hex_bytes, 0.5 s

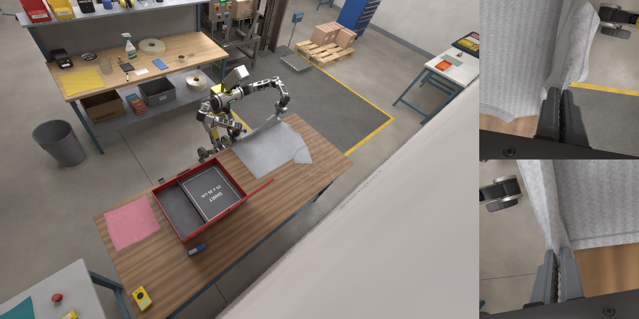R 137 1447 1252, -9 99 11, 61 14 -78, 5. L 531 1344 1546, -8 99 11, -61 -14 78, 3. Base. Camera 1512, 11 80 59, 99 -13 0

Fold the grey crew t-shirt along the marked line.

7F97AC805800800800EFD7FC85580B800800800FFF84D800800
